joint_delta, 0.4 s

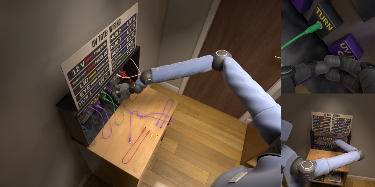R joints 82 38 -102 94 -36 -30 155, 972 -113 69, 63 22 -74, 74 -44 51, 0, tips 0 -9 159, 15 2 159, -15 5 160. Torso joints 782. Base. Camera 311 341 1132, 41 -45 -79, -68 -73 7

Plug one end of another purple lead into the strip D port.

R502497504498494502503501t500505497i500499499m500498498 B500500500
